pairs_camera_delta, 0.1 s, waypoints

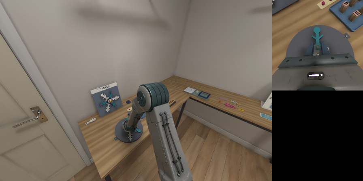R -68 300 812, -14 29 95, 98 -10 18, 25. Base. Head -1 31. Camera 1502, 0 -86 -51

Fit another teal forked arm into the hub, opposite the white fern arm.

position x=+0 y=+1 z=+0 rotation rx=-0.4 ry=+0.6 rz=+0.2 grip=+1 | base forward=+0 left=+0 turn_left=+0.0
